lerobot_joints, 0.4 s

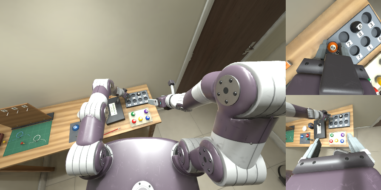R joints -1 -10 31 140 -56 -30 -137, 364 -91 362, 53 42 -73, 39 -89 -23, 86. L joints 1 84 5 65 -89 -19 55, 621 129 44, 42 -31 -85, -59 -80 0, 43. Torso joints 856. Base. Camera 14 -2 920, 57 -1 -82, -2 -100 0
{"right_j1.pos": -1.1, "right_j2.pos": -10.0, "right_j3.pos": 31.0, "right_j4.pos": 139.9, "right_j5.pos": -56.5, "right_j6.pos": -29.5, "right_j7.pos": -136.6, "right_grip.pos": 91, "left_j1.pos": 1.2, "left_j2.pos": 83.6, "left_j3.pos": 5.3, "left_j4.pos": 65.4, "left_j5.pos": -88.7, "left_j6.pos": -18.7, "left_j7.pos": 55.4, "left_grip.pos": 45, "t1.pos": 855.8, "forward.pos": 0.0, "left.pos": 0.0, "turn_left.pos": 0.0}

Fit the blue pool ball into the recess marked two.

{"right_j1.pos": -5.1, "right_j2.pos": -5.2, "right_j3.pos": 34.6, "right_j4.pos": 138.1, "right_j5.pos": -42.0, "right_j6.pos": -30.5, "right_j7.pos": -123.8, "right_grip.pos": 53, "left_j1.pos": 1.2, "left_j2.pos": 70.2, "left_j3.pos": 13.7, "left_j4.pos": 72.3, "left_j5.pos": -72.6, "left_j6.pos": -15.1, "left_j7.pos": 47.3, "left_grip.pos": 85, "t1.pos": 855.8, "forward.pos": 0.2, "left.pos": 0.0, "turn_left.pos": 0.0}
